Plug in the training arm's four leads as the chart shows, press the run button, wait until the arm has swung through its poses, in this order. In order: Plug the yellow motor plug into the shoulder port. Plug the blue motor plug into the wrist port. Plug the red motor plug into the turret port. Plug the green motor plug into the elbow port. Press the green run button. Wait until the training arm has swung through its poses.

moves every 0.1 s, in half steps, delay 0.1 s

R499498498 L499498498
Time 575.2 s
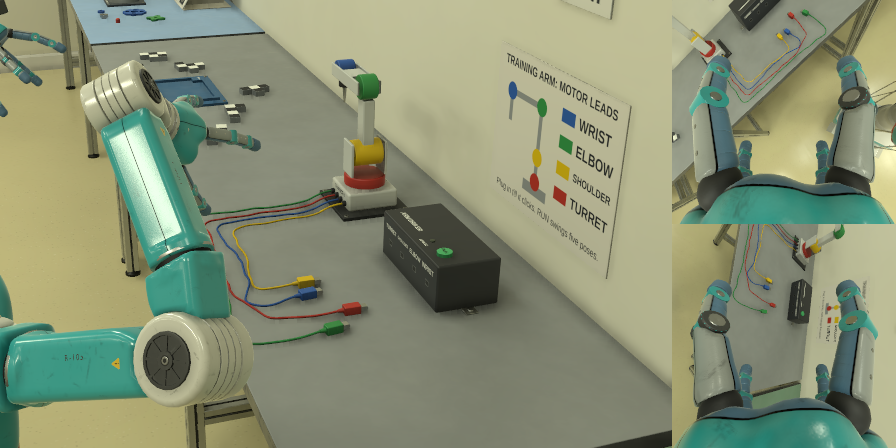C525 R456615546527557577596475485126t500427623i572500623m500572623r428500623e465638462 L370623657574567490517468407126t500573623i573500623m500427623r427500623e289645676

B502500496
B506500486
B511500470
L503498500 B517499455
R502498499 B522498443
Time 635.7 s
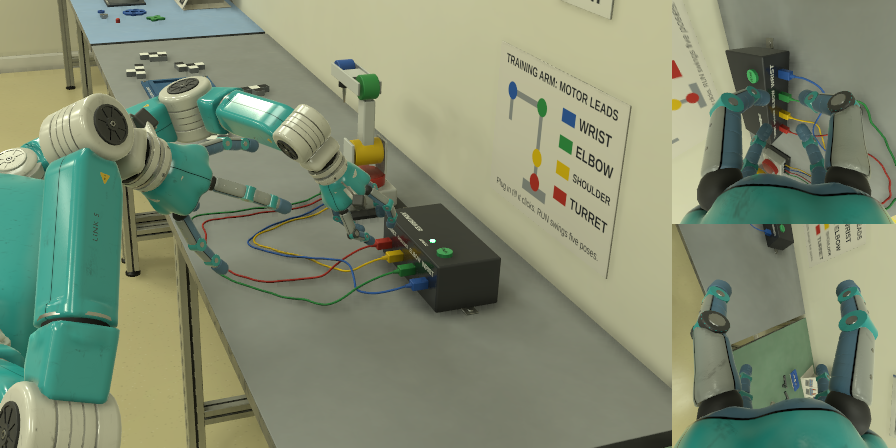C525 R471615506561557555577475441126t500427623i572500623m500572623r428500623e438638429 L517672618555581520471541414046t500530623i529500623m500471623r470500623e437637659

hold
hold
hold
hold
hold
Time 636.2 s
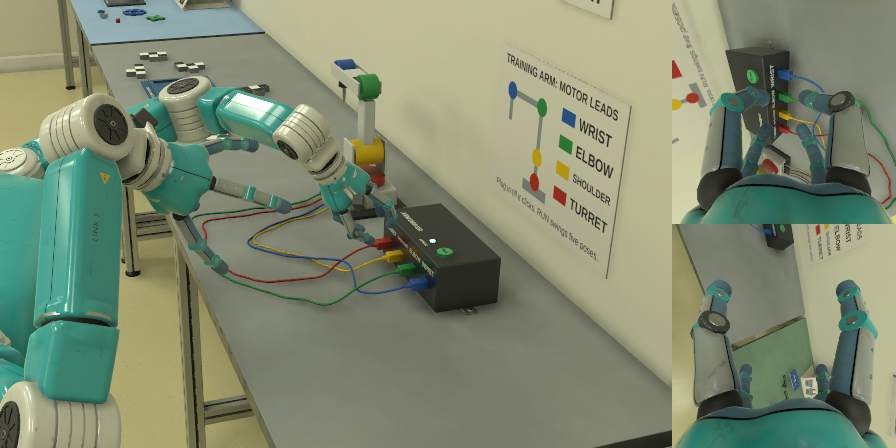C525 R471615506561557555577475441126t500427623i572500623m500572623r428500623e438638429 L517672618555581520471541414046t500530623i529500623m500471623r470500623e437637659

hold
hold
hold
hold
hold
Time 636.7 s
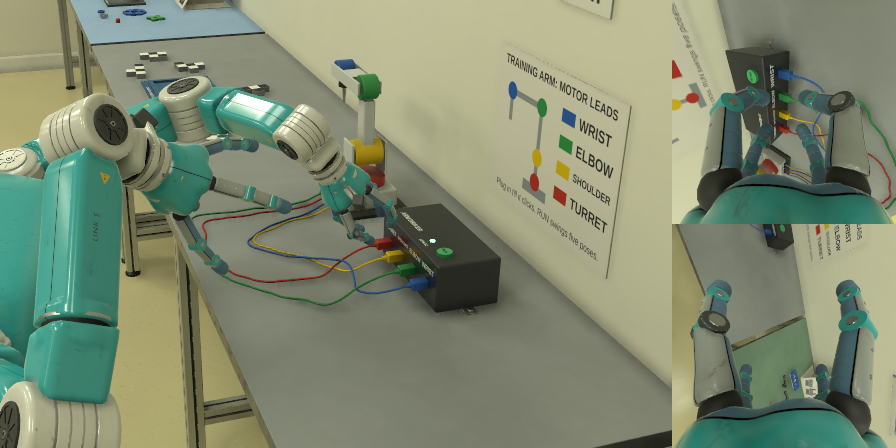C525 R471615506561557555577475441126t500427623i572500623m500572623r428500623e438638429 L517672618555581520471541414046t500530623i529500623m500471623r470500623e437637659

done
